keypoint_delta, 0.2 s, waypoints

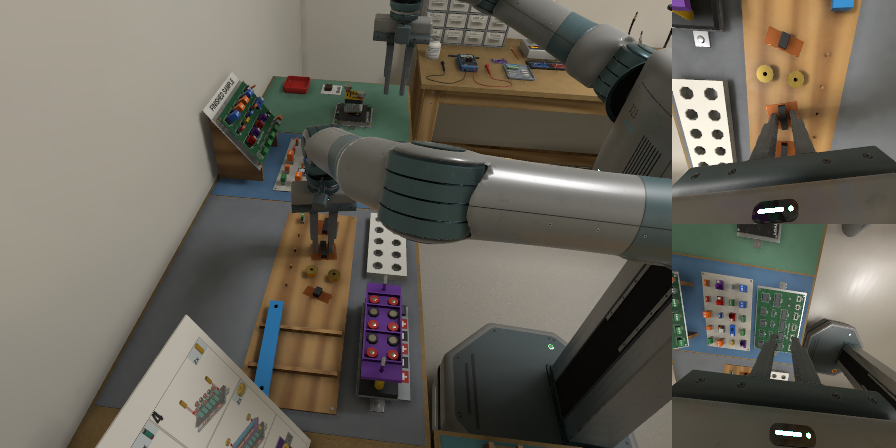R 159 435 1000, -1 100 -1, 99 1 -11, 28. L -10 651 654, 0 100 0, -100 0 -8, 23. Base. Camera 669, 2 67 75, 100 -3 0

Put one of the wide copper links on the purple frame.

R500500500 L500502500500501500500501500 B500500500
